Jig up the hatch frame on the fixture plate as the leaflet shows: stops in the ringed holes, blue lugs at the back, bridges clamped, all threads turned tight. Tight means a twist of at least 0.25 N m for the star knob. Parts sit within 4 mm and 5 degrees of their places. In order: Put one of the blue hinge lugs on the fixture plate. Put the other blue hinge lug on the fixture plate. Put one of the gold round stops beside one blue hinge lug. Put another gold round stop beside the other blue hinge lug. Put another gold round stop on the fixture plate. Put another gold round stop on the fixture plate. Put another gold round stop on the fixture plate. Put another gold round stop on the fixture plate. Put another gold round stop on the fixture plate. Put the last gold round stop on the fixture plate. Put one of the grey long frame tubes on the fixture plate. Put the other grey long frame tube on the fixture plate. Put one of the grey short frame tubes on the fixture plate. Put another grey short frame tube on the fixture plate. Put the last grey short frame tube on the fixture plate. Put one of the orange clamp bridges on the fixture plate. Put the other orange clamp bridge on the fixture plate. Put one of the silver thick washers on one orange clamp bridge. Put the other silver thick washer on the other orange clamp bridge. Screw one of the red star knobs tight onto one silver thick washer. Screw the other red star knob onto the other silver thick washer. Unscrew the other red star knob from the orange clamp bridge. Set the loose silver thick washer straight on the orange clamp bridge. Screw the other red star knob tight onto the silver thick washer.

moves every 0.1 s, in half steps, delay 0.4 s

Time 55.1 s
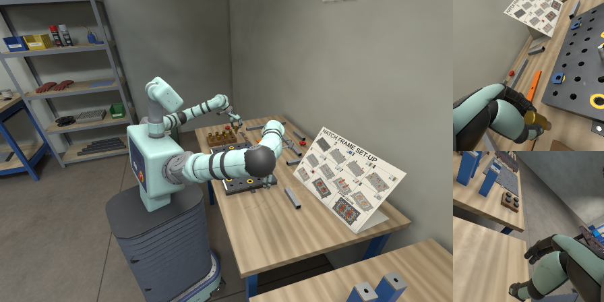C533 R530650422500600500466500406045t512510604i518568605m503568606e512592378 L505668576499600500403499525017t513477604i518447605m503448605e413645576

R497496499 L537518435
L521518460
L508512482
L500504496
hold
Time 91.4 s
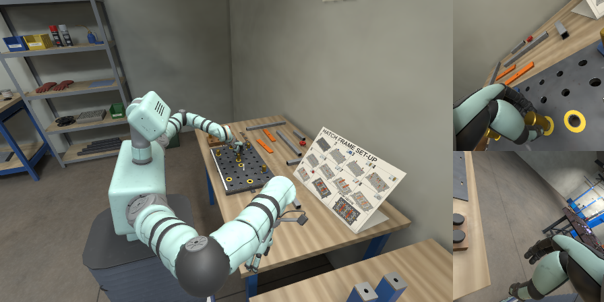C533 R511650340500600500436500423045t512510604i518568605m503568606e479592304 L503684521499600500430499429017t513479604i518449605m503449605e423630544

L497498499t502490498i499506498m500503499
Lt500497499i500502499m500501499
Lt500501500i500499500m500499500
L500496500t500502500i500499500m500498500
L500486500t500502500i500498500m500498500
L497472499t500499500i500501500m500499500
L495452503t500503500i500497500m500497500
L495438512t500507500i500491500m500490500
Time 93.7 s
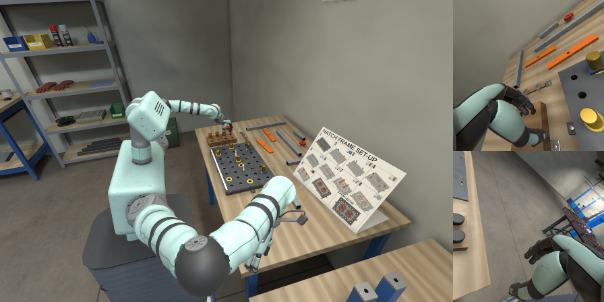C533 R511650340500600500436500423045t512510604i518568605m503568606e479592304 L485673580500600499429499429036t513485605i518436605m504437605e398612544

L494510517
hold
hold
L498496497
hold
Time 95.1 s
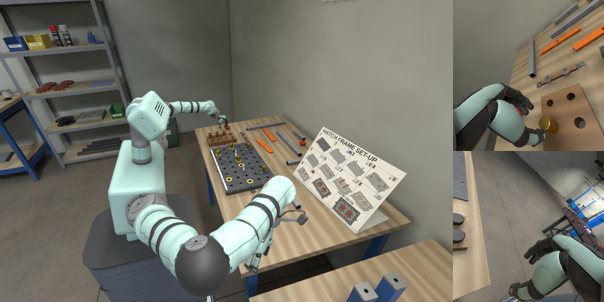C533 R511650340500600500436500423045t512510604i518568605m503568606e479592304 L479676600500600500429500429036t513485605i518436605m504437605e401617545

L498532497t499495500i500505500m500505500e508512502
L499518498t500495500e505514502
L497508499t500495500i500505500m500505500
Lt500496500i500505500m500505500
Lt500496500i500505500m500505500
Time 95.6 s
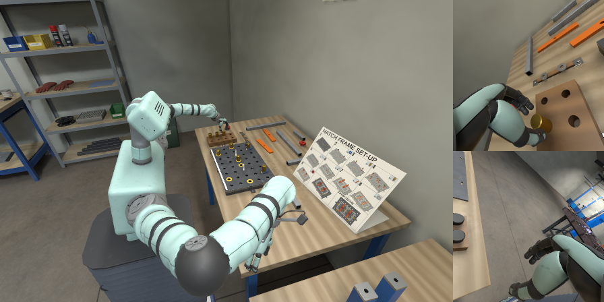C533 R511650340500600500436500423045t512510604i518568605m503568606e479592304 L480683600500600500429500429033t513484605i518438605m504438605e402620546

Lt500495500i500505500m500505500
Lt500500499i500505500m500505500
Lt500497499i500502499m500501499
L498496497t501492498i500504499m500501499
Lt501486497i500505498m500502499
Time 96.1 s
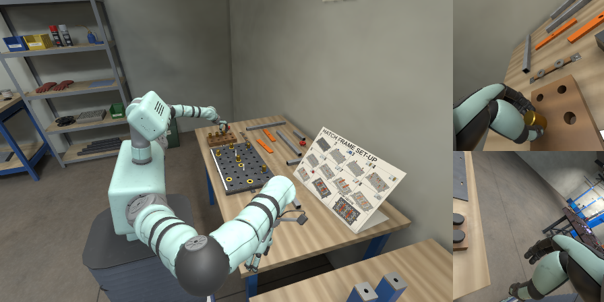C533 R511650340500600500436500423045t512510604i518568605m503568606e479592304 L480686600500600500429501429020t513478605i518445605m504446605e402621546

Li499506498m500503499
Lt501487497i499508498m500504499
L499494498m500505498
L499482498
L499468498
L499444498
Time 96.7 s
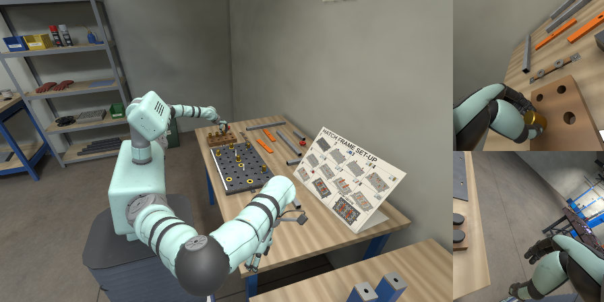C533 R511650340500600500436500423045t512510604i518568605m503568606e479592304 L480686600500600500429501429017t513476604i518446605m504446605e402621546

L497424495
L500420484
L507426468
L516442443
L521460419
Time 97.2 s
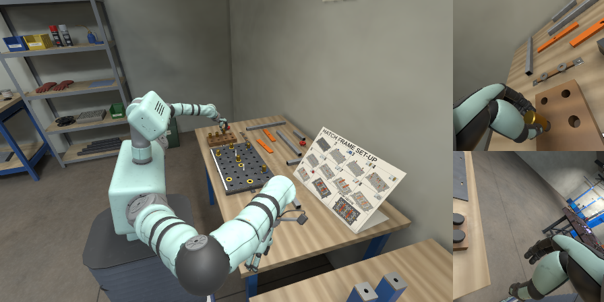C533 R511650340500600500436500423045t512510604i518568605m503568606e479592304 L480677600500600500429501429017t513476605i517446606m503446605e401616545

L524470404
L526474396
L527480393
L529488392
L530494394
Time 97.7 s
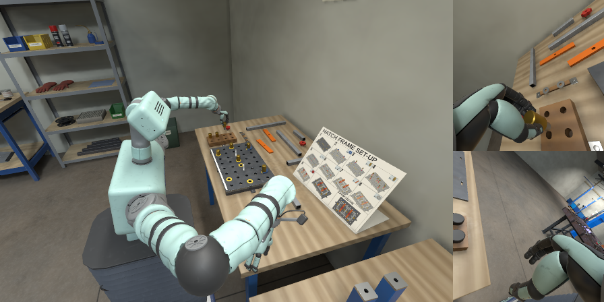C533 R511650340500600500436500423045t512510604i518568605m503568606e479592304 L484662585500600501430501429017t513476605i517446606m503446605e397609544

L530496394
L529496392
L529500392498500501500
L528506395e561532502
L526514396
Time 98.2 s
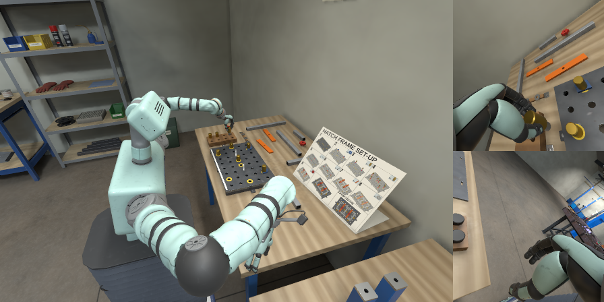C533 R511650340500600500436500423045t512510604i518568605m503568606e479592305 L492660557500600501430501429017t513476605i517446606m503446605e401611544

L527522397
L526528400
L523534411
L518538426
L509540451
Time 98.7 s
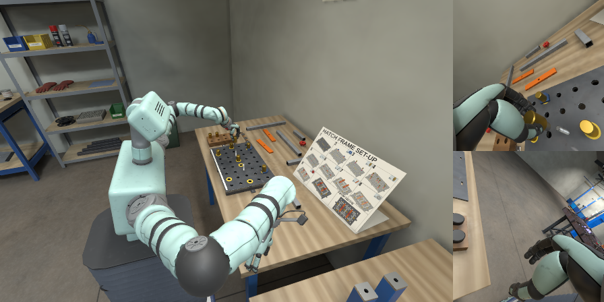C533 R511650340500600500436500423045t512510604i518568605m503568606e479592304 L500662528500600501430501429017t513476605i517446606m503446605e418620545

L503540477497500499500
L500532491t500488496i500509497
L497520499
L497508499
L497500499
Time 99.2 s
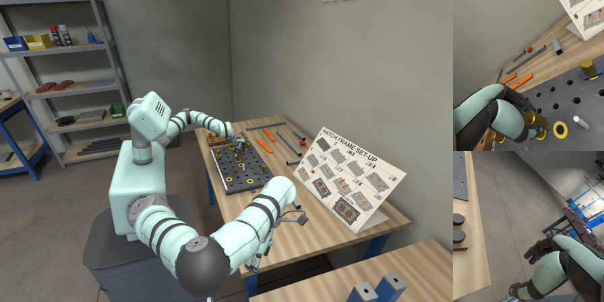C533 R511650339500600500436500423045t512510604i518568605m503568606e479592304 L506673509500600501430500429017t513476605i517446606m503446605e432629541

hold
hold
hold
hold
L497496502
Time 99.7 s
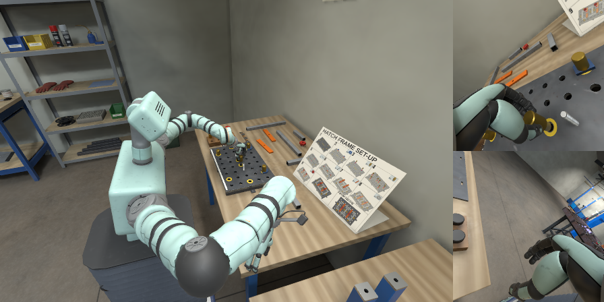C533 R511650340500600500436500423045t512510604i518568605m503568606e479592304 L506678508500600499430500429017t512476604i518447605m503446605e432630541

hold
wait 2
L499502498502500499500
L501508497503500498500
L499508498
L497508499t502488497
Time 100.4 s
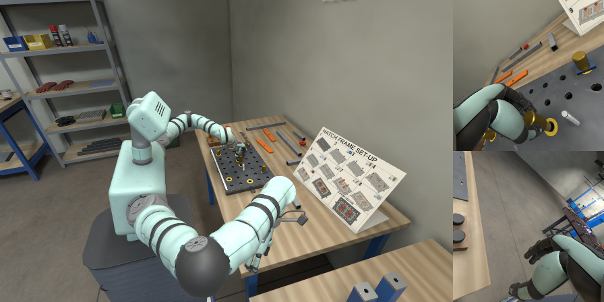C533 R511650340500600500436500423045t512510604i518568605m503568606e479592304 L506678508500600499430500429017t512476604i518447605m503446605e432630541

L498512501
L498518501
L497520499
L499516498
L497508499
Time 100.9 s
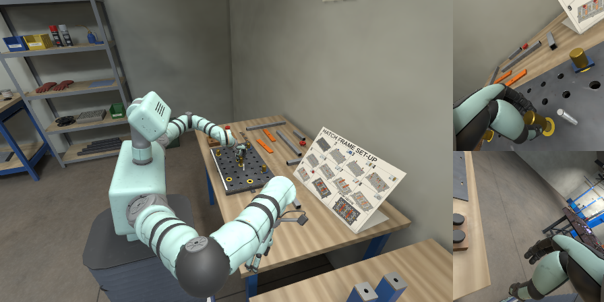C533 R511650340500600500436500423045t512510604i518568605m503568606e479592304 L506682508501600501430501429017t512477604i518447605m503447605e432633541

L497500499
hold
hold
L497498499t501491498i499506498m500503499
Lt500497500i500502500m500501500
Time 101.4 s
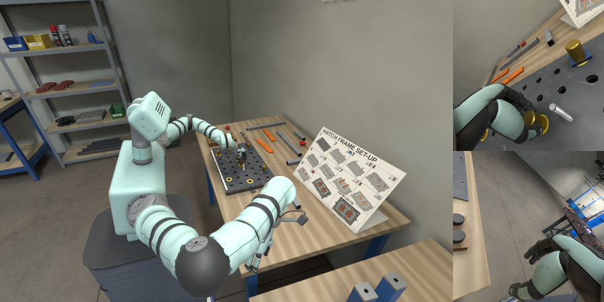C533 R511650340500600500436500423045t512510604i518568605m503568606e479592304 L506686508501600501430501429017t512477604i518447605m503447605e432635540

Lt500501500i500499500m500499500
L497496499t500501500i500499500
L497486499t500502500i500498500m500498500
L498472501t500499500i500501500m500501500
L498452504t500502500i500498500m500498500
L493438511t500508500i500492500m500492500
L483446535t500507500
L472462560
L460480584m500497500
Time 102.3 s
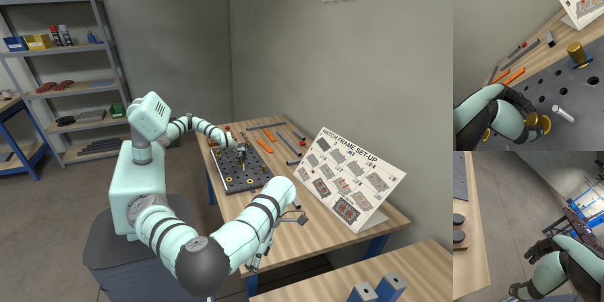C533 R511650340500600500436500423045t512510604i518568605m503568606e479592304 L506682508501600501430501429021t512479605i518445606m503445605e432632541

L454492602t501500500
L453498607
L452498605
L452498605
L452498605500500500500
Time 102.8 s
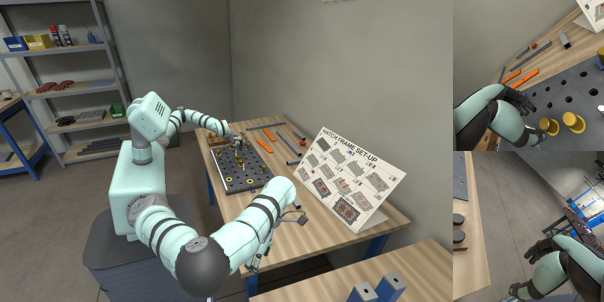C533 R511650340500600500436500423045t512510604i518568605m503568606e479592304 L499672524501600501430501429036t512485605i518437606m503437605e414621545

L452498605
L452498605
L452498605500500500500
L452498605
L452496605
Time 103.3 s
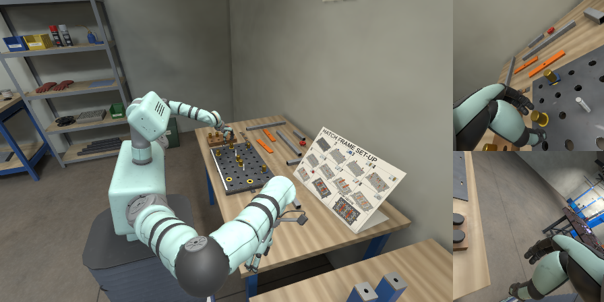C533 R511650340500600500436500423045t512510604i518568605m503568606e479592304 L486672553501600501429501429036t513485605i518437606m503436605e395608543

L454498602
L458504588
L466508570
L479510544
L490510519
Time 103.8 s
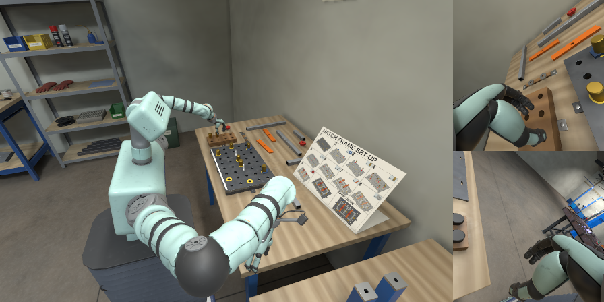C533 R511650340500600500436500423045t512510604i518568605m503568606e479592304 L473673583501600500429500429036t513485605i518437606m503436605e391603541

hold
hold
hold
hold
hold
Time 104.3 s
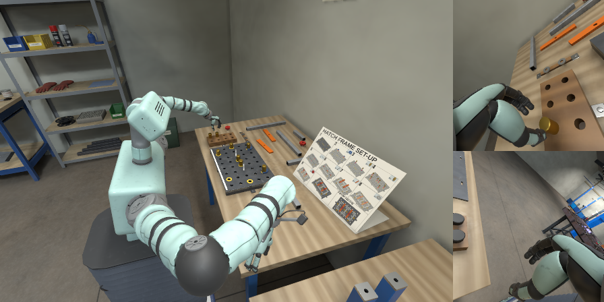C533 R511650340500600500436500423045t512510604i518568605m503568606e479592304 L467676597501600500429500429036t513485605i518437606m503436605e392606542

hold
hold
L500496496
hold
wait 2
L499506498
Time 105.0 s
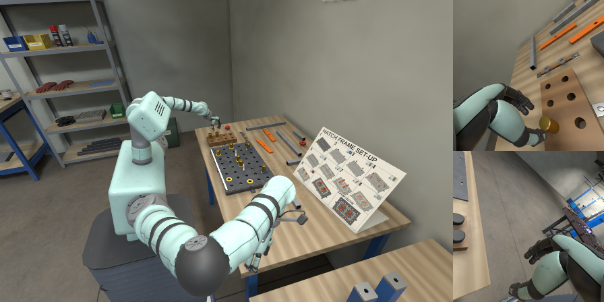C533 R511650340500600500436500423045t512510604i518568605m503568606e479592304 L467676597501600500429501429036t513485605i518437606m503436605e392606542

L499516498498500501500
L501528497
L501536497t500497500i500504500m500503500
L499532498t500494500i500506500m500505500
L499522498i500506500m500505500
L497508499t500495500i500506500m500505500
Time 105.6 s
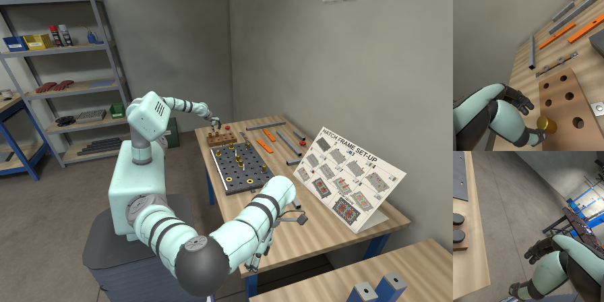C533 R511650340500600500436500423045t512510604i518568605m503568606e479592304 L467679597500600500429500429036t513485605i518437606m503436605e393608543

Lt500496500i500506500m500505500
Lt500496500i500506500m500505500
Lt500495500i500502500m500505500
Lt499500500m500505500
L499496498m500506500
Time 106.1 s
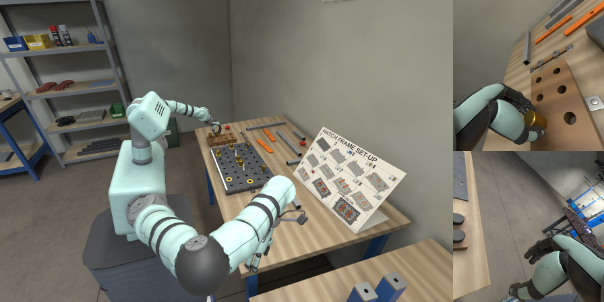C533 R511650340500600500436500423045t512510604i518568605m503568606e479592304 L467686597500600500429500429023t513479605i518444606m503442605e394611544

Lt500494498i499507498m500501499
Lt501488497i499509497m500501498
L499494498t501487497i499508498
L499484498m500502499
L499468498
L498444497
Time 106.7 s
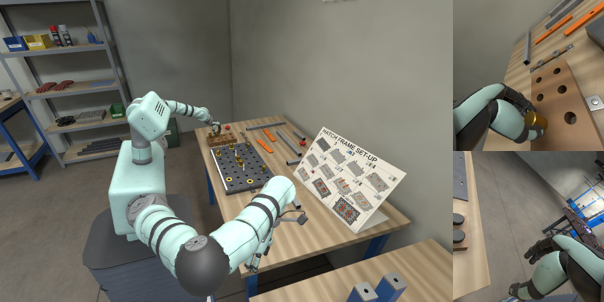C533 R511650340500600500436500423045t512510604i518568605m503568606e479592304 L468686597500600500429500429018t513478605i518447606m503448606e394611544

L497424495
L498422485t501488497i500510497m501504499
L499428470t501487497i500511497
L502446443t501486496
L505464419m500504498
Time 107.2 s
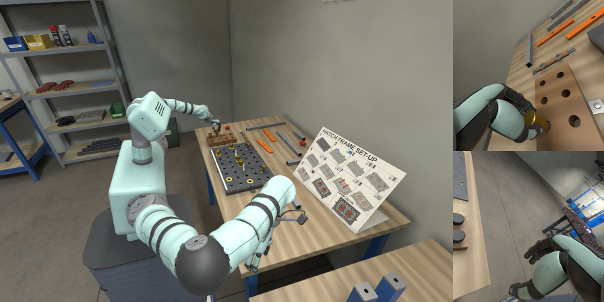C533 R511650340500600500436500423045t512510604i518568605m503568606e479592304 L468678597500600500429500429017t513477605i517446606m503447605e392606542

L505474403t502486496e478470482
L504478394
L505482391
L505484391498500501500
L508486392
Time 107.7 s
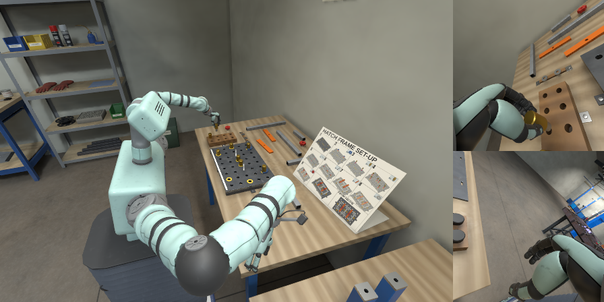C533 R511650340500600500436499423045t512510604i518568605m503568606e479592305 L469663583500600500429500429017t512477605i518447606m504447605e386595537

L511490390
L514494391
L518498393
L523500395498500501500
L531498397
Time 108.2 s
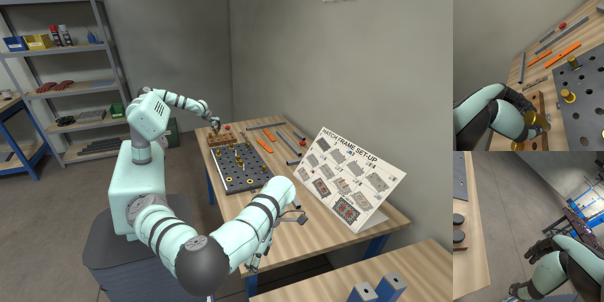C533 R511650340500600500436500423045t512510604i518568605m503568606e480592305 L471660553500600501430500429017t512477605i518447606m503447605e384590533

L543498405e594618553
L550498410
L554500409
L556506408
L557512410
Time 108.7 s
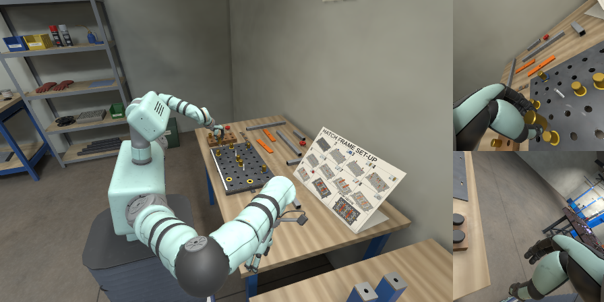C533 R511650340500600500436500423045t512510604i518568605m503568606e480592305 L479660522500600500430500429017t513477605i518447606m503447605e398609544

L557522415
L557528417
L556532420t503486496
L557532422e590536440
L555532423e581540436
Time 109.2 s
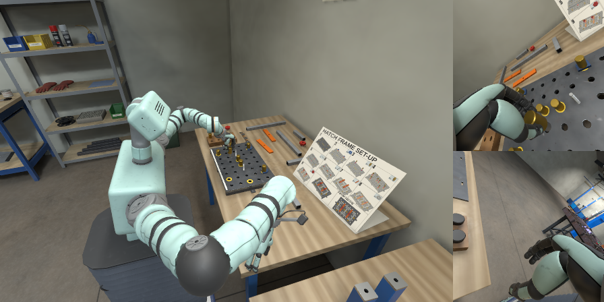C533 R511650340500600500436500423045t512510604i518568605m503568606e479592304 L494663500499600500430499429017t513477605i518447606m503447605e434626540

L549534433
L538534446
L521526468
L507516489
L500508500
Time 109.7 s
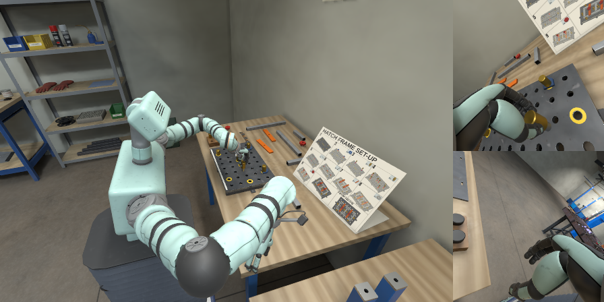C533 R511650339500600500436500423045t512510604i518568605m503568606e479592304 L511672478499600500430499429017t514477605i518447606m503447605e458634524

hold
hold
L498496501
hold
L497502502500500496500
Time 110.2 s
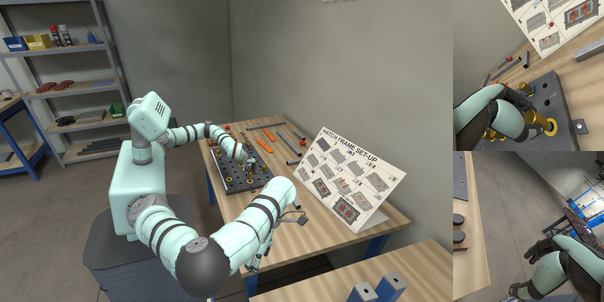C533 R511650339500600500436500423045t512510604i518568605m503568606e479592304 L515678472499600500430500429017t514477605i518447606m503447605e461638520

L496506505501500493500
L498506504
L497508502
L498514501
L497518499
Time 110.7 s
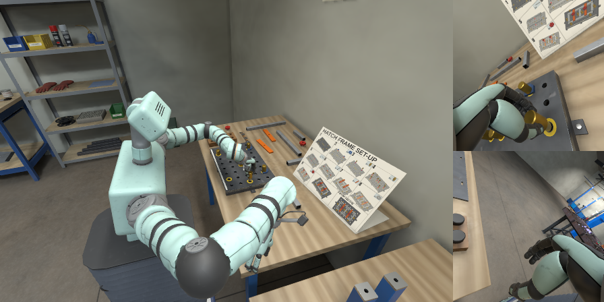C533 R511650339500600500436500423045t512510604i518568605m503568606e479592304 L516679472502600500430502429017t514477605i518447606m503447605e460640520

L497518499
L497516502t501487496i499511496m500503499
L497508502e495520498
Le496514498
hold
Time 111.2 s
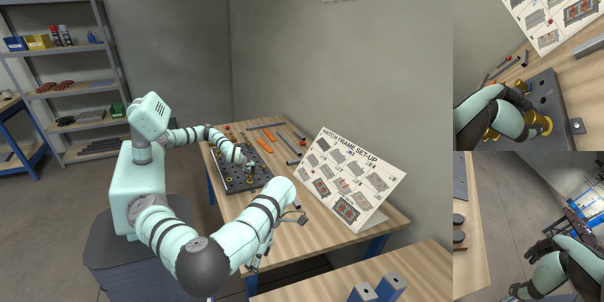C533 R511650339500600500436500423045t512510604i518568605m503568606e479592304 L516685472502600500430502429017t514477605i518447606m503447605e460643520

hold
hold
hold
L498498501
L497498502
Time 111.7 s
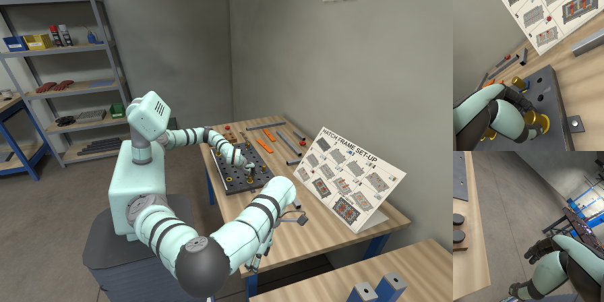C533 R511650339500600500436500423045t512510604i518568605m503568606e479592304 L515686472502600500430502429017t513477605i518447606m503447605e459645520

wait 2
Lt501490498i499508498m500502500
Lt500496499i500503499m500501500
Lt500501500i500499500m500499500
L497496502t500501500i500499500m500499500
L498486501t500502500i500498500m500498500
L498470501t500499500i500501500m500500499
L493448504t500502500i500498500m500497500
L485430506t500508500i500490500m500491500
L465424515t500507499i499490499e491426526
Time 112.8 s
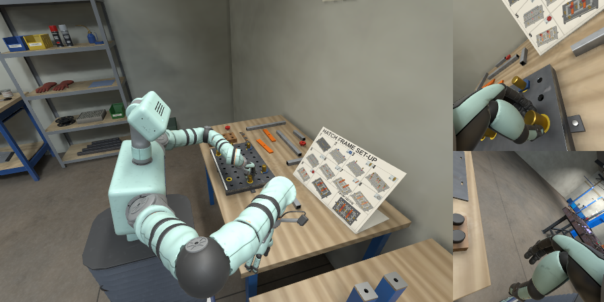C533 R511650339500600500436500423045t512510604i518568605m503568606e479592304 L515685473502600500430502429021t513479605i519445606m503446605e459645520

L444428527t500504500i499493499e472416539
L428436543
L417446556
L420464573
L426480588
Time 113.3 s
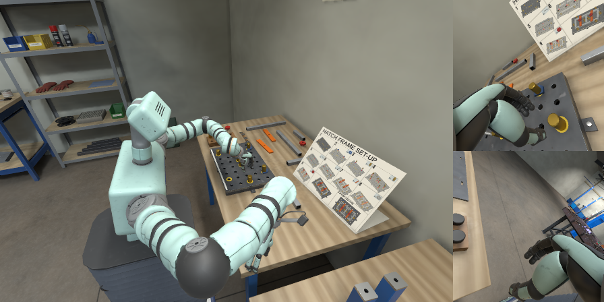C533 R511650339500600500436500423045t512510604i518568605m503568606e479592304 L509668476503600500430502429035t513485604i518437605m503438605e456628526

L431492597e372498554
L434496602e360496540
L435498604499500503500
L434498602
L435498601
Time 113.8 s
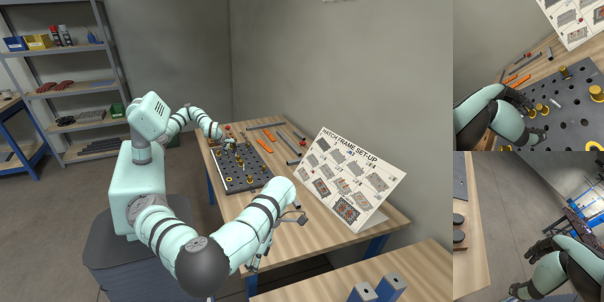C533 R511650340500600500436500423045t512510604i518568605m503568606e479592304 L488660497503600500430502429036t513485605i518436605m503437605e428619542

L440494601503500501500e380374434
L443492603e410402429
L450494606e433438442
L454496609e452468460
L455498611e467484475
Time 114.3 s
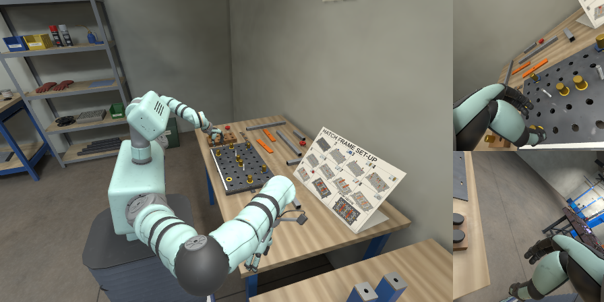C533 R510649340500600500436500423045t512510604i518568605m503568606e479592304 L471660525502600500429501429036t513485605i518436605m503437605e387595537

L455498611e479492484
L455498611501500502500e490500494
L459500610e499510507
L468506606e508520518
L485524600e526530534
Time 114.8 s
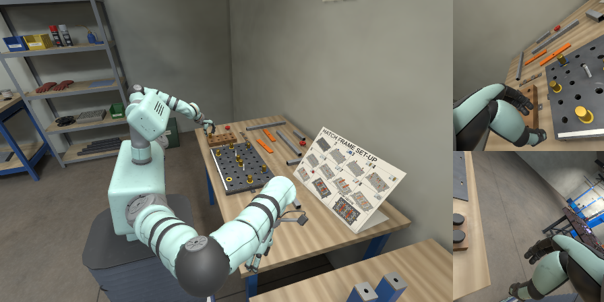C533 R511650340500600500436500423045t512510604i518568605m503568606e480592305 L458660556502600499429501429036t513485605i518436605m503437605e374585526

L502542593
L514554577
L519556558
L514542533
L507524512
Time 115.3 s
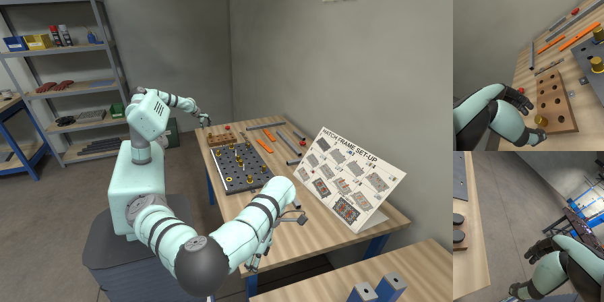C533 R511650340500600500436500423045t512510604i518568605m503568606e480592305 L452667587501600499429500429036t513485605i518436605m503437605e378592532

L503508501
hold
hold
hold
hold
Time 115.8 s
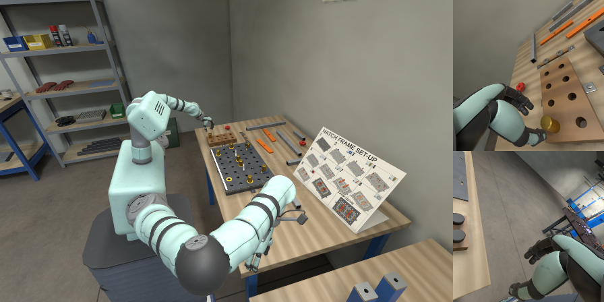C533 R511650340500600500436500423045t512510604i518568605m503568606e479592304 L454676594501600500429500429036t513485605i518436605m503437605e385599538

hold
hold
L500496496
hold
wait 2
L499506498501500502500
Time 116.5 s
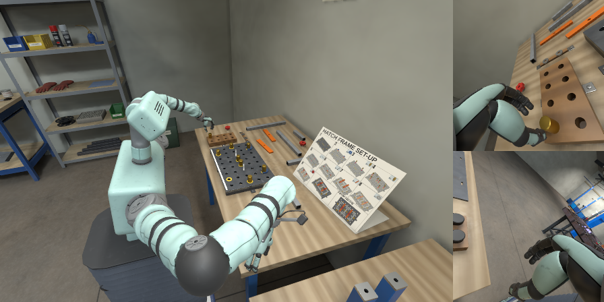C533 R511650340500600500436500423045t512510604i518568605m503568606e480592305 L455676594501600500429501429036t513485605i518436605m503437605e385599538

L501518497
L502528496
L501536497t500496500i500502500m500503500
L499532498t500494500i500505500m500505500
L499520498t500494500
L499508498t500494500i500504500m500505500
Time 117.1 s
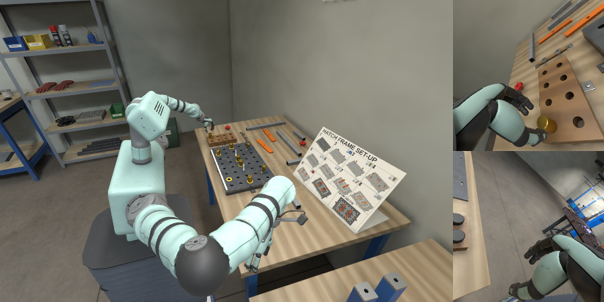C533 R511650340500600500436500423045t512510604i518568605m503568606e480592305 L455679593500600500429500429036t513485605i518436605m503437605e386601539

Lt500495500i500504500m500505500
Lt500495500i500504500m500505500
Lt500501499i500504500m500505500
Li500504500m500501500
Lt500498499i500499500
